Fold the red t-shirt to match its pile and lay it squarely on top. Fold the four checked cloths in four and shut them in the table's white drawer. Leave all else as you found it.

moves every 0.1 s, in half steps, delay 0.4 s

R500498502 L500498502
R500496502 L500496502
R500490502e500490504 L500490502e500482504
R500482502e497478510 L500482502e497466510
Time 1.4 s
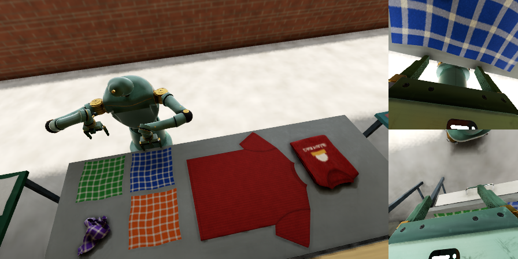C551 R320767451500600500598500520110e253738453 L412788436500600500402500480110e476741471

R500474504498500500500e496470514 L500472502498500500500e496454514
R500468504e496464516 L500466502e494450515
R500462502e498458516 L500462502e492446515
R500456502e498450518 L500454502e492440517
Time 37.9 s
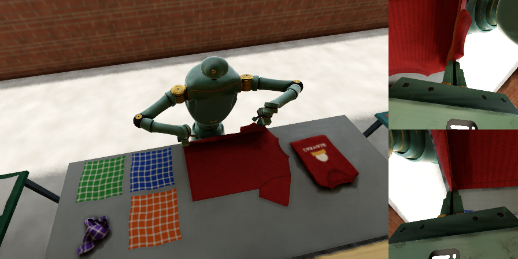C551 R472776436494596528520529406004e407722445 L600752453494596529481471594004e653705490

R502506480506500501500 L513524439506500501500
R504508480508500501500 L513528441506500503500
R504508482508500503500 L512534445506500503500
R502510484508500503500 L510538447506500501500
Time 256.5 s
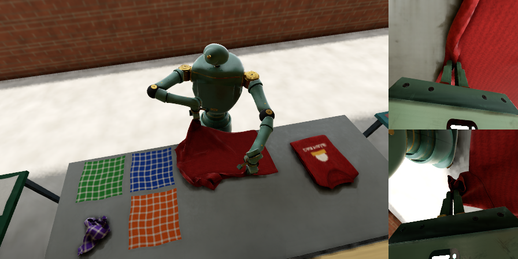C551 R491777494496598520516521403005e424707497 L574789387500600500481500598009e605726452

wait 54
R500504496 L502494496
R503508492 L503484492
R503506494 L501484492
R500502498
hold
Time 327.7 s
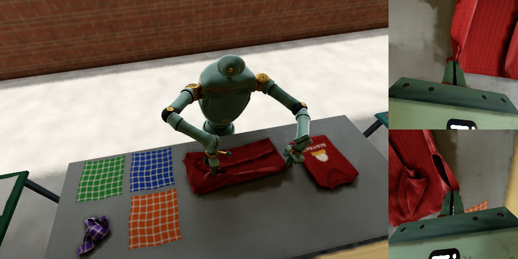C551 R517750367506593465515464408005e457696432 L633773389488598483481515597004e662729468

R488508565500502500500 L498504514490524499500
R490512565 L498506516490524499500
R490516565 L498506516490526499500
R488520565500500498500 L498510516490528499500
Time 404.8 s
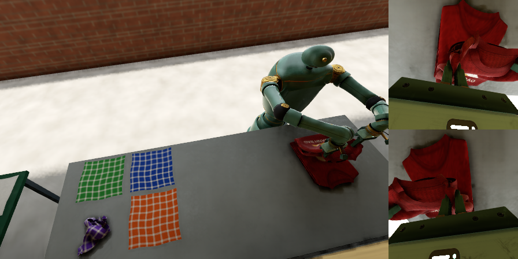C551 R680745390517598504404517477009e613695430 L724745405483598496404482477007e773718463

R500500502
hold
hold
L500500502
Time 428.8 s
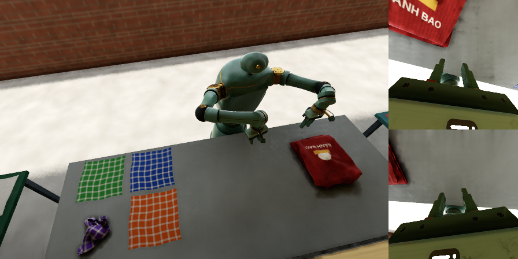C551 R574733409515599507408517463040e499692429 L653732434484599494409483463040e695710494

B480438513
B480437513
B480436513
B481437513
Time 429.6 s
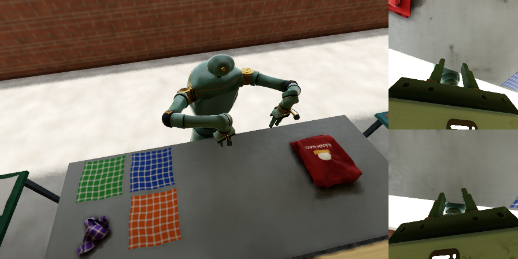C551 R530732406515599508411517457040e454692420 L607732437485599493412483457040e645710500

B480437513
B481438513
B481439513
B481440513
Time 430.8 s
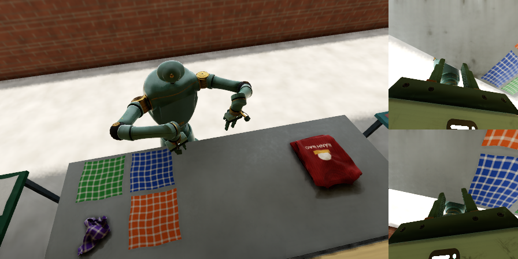C551 R467733395514599510417517447040e389692400 L539732434485599491417483447040e570710501

B485451510
B485453510
B486454510
B486456509
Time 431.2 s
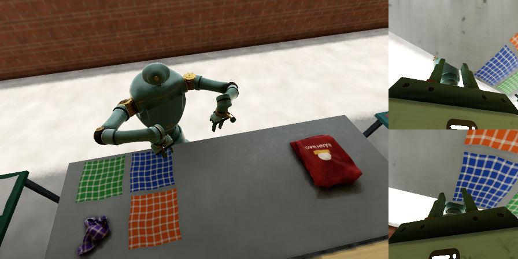C551 R448732390514599510419517444040e371692393 L520732432486599490419483444040e548710499

B487459508
B487461508
B488462508
B489465507
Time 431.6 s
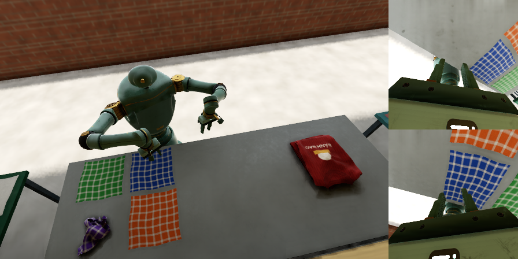C551 R433732386513599510420517442040e355692386 L503732429486599490420483442040e529710498

B490467507
B490469506
B491472506
B492475505
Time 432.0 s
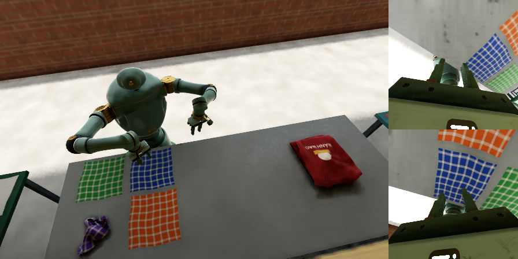C551 R420732382513599511421517440040e343692381 L489732427486599490421483440040e514710496

B493477505
B493479504
B494482504
B495485503
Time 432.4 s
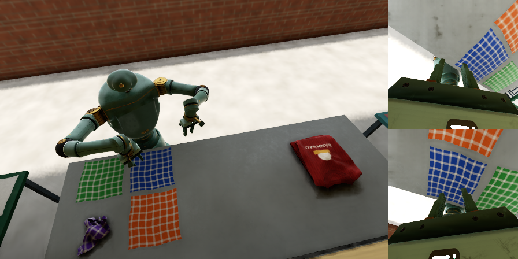C551 R410732379513599511422517439040e333692376 L479732425487599490423483439040e502710494

B496488503
B497490502
B498493501
B499496501
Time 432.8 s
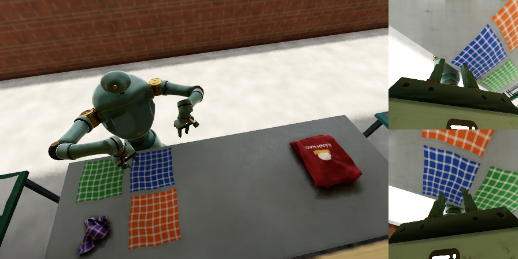C551 R404732376513599511423517438040e327692373 L472732423487599489423483438040e495710493

B499498501
hold
hold
hold
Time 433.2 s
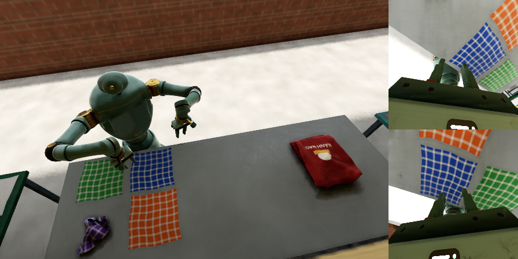C551 R402733375513599511424517438040e324692372 L469732423487599489424483438040e492710493

hold
R498504500 L482504502500506498500
R496512496498502502500 L462512502500514498500
R495520491498504504500 L442520499500522496500
R495524491498504504500 L428524500501528494500
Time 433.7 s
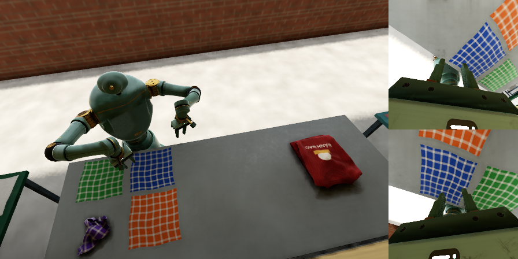C551 R402733376513599511424517438040e324692372 L469732423487599489424483438040e492710493

R493528491496504504500 L417528501503530494500
R491528491496506504497 L417528501502532496500e482520460
R493528489495506506500 L419528501500532496500e479522457
R495528489497504506500 L421528501501532494497e477520457
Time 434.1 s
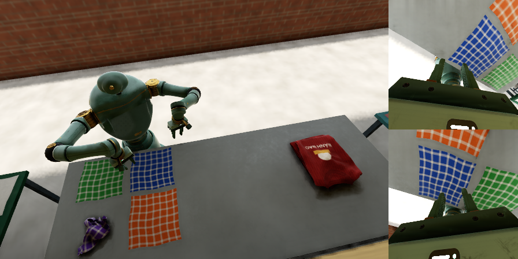C551 R401736374511599510422515439040e324693371 L460735423488599491417485447040e490712489

R493528491498504504500 L423528501501532494500
R491528491496506504500 L428530500503532494500
R493530491495506506500 L430530500503534494500
R495528493495504506500 L434528500501534494500
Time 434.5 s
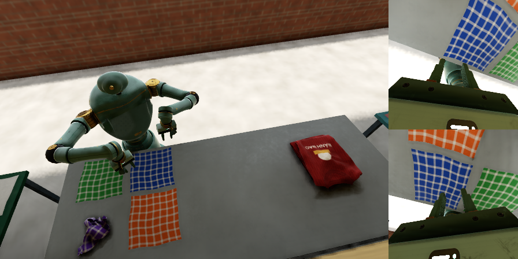C551 R400742372508599507419510442037e324695371 L444742423490599494406489467040e486715480

R495528493496504504500 L437526501500532496500
R493528493496506504500 L439528501500532496500
R493528493498506504500 L444528500501532494500
R493528493498504504500 L446530500501532494500
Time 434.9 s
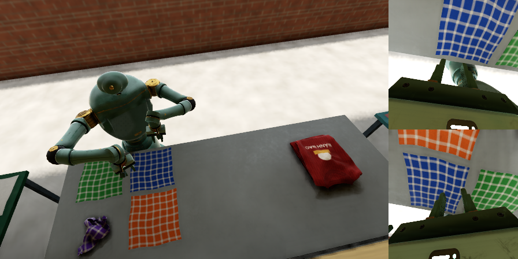C551 R398749370504600504417506445037e324697370 L427749423495600498400495493037e480718471

R493530493498498504500 L446532500500530496500
R491536493498492504500 L440536499500528498500
R493542493498486502500 L434542498500526498500
R491548493498480500500 L430548498500524500500
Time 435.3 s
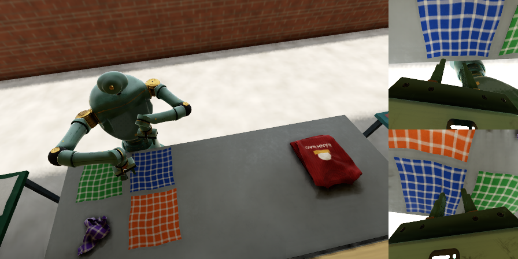C551 R397754368502600502415503448037e325700370 L416754423498600499401499514037e472722463

R491550493500476500500 L430550498500524500500
R491552493500474500500 L430552500500526500500
R489556493500472500500 L434556500498528502500e442564483
R489558493500472500500 L440558499498528502500e445570492
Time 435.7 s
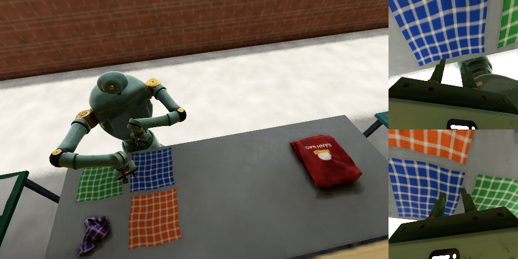C551 R396762366500600500419500442037e324704369 L404763422501600500406500533037e463729456

R491550495500476498500 L454550499500524502500
R492536497500480498500 L472536499500518500500
R496518500 L486520500498510500500
hold
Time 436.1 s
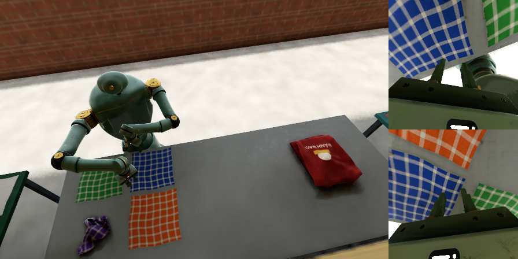C551 R394774365500600500431500427037e323709368 L389774422500600500414500551037e451741453

R500500502 L500500502
L500498502500500500500
L500500502
R502504500 L500506500
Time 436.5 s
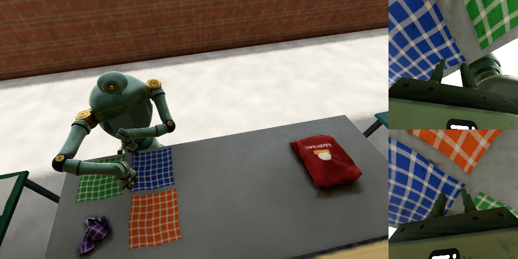C551 R393781364500600500440500420037e322712368 L384781422500600500420500560037e447746453

R504512500 L498514500
R508522501 L498522500
R508528501 L496528502500500500497
R508526501500498502500 L496526502
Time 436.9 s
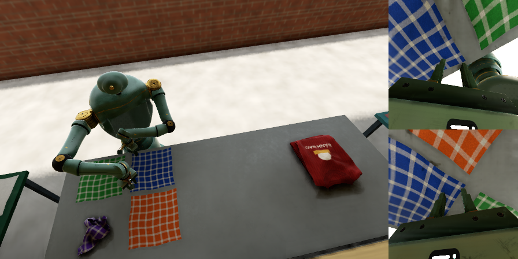C551 R393781364500600500440500420037e322712368 L384781422500600500420500560037e447746453

R506518501 L498518502
L500508502
R500502500 L500502502
hold
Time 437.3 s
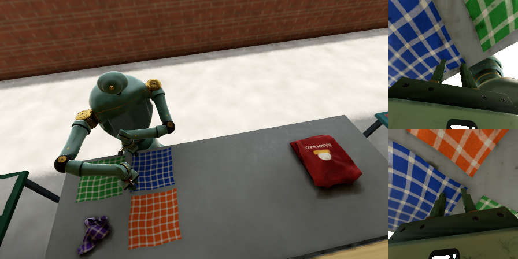C551 R394786364500600500440500420037e325715368 L384786422500600500420500560034e445751455

hold
hold
R500500502 L500502500
R500502502
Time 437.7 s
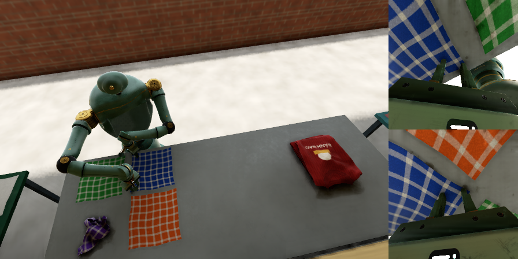C551 R395788364499600500440500420037e326716368 L383788422500600500420500560034e445752455

R500504502 L500504502
R500506500500500500492 L500504502500500500495
L500504500
L500504500
L500504500
R500504502
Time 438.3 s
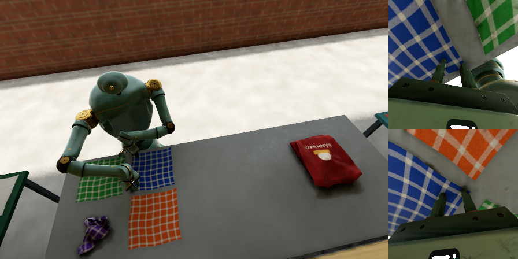C551 R395788364500600500440500420037e326716368 L383789422500600500420500560029e445753455

hold
R498504500500500500497 L500504500500500500493
hold
hold
